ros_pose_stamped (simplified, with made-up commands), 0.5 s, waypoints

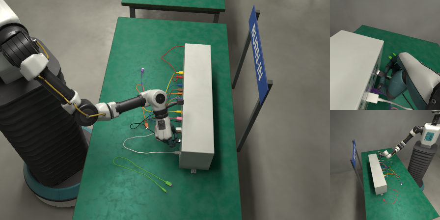R 378 -630 107, 30 -34 -89, -75 -67 0, 5, tips 21 32 107, 19 57 109, 6 46 63, -10 44 55, -22 42 51. Base. Camera -131 -1110 1344, 39 42 -82, 77 -64 3
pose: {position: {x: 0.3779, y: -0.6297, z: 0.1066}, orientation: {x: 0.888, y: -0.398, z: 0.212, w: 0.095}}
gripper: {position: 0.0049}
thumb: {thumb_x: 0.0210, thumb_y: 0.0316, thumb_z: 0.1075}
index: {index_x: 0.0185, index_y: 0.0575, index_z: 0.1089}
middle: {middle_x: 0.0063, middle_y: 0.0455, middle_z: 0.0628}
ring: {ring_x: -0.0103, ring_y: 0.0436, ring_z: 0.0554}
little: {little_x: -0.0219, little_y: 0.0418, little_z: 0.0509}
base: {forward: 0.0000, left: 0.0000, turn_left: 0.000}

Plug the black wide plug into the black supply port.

pose: {position: {x: 0.3749, y: -0.6275, z: 0.1065}, orientation: {x: 0.898, y: -0.375, z: 0.214, w: 0.089}}
gripper: {position: 0.0000}
thumb: {thumb_x: 0.0195, thumb_y: 0.0361, thumb_z: 0.1035}
index: {index_x: 0.0202, index_y: 0.0484, index_z: 0.1038}
middle: {middle_x: 0.0063, middle_y: 0.0455, middle_z: 0.0629}
ring: {ring_x: -0.0099, ring_y: 0.0433, ring_z: 0.0556}
little: {little_x: -0.0214, little_y: 0.0418, little_z: 0.0512}
